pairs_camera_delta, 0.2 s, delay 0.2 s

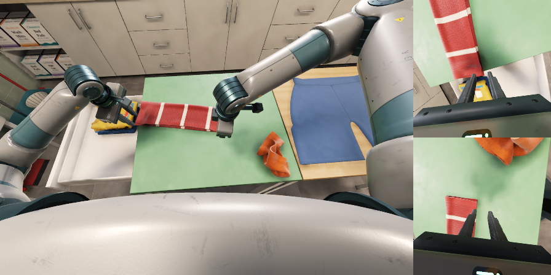R 66 -28 641, 3 29 96, -15 95 -28, 34. L -314 -80 674, 3 25 97, -14 96 -24, 34. Base. Head 0 63. Camera 1468, 0 -45 -89

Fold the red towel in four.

R: position x=-3 y=-2 z=+0 rotation rx=-0.4 ry=-0.4 rz=+0.2 grip=+26 | L: position x=-2 y=-3 z=+0 rotation rx=-1.8 ry=+0.0 rz=-2.3 grip=+18 | base forward=+0 left=+0 turn_left=+0.0
